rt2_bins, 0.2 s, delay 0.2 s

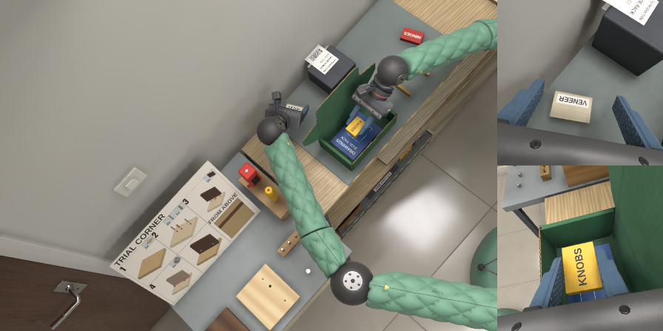R 818 44 124, 15 75 -64, 98 -19 0, 39. L 1045 68 73, 18 -68 -71, -97 -26 0, 86. Base. Camera 488 528 1751, 32 -12 -94, -81 -55 -21

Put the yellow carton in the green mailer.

0 130 133 106 128 128 128 171 129 128 113 129 128 129 56 128 128 128
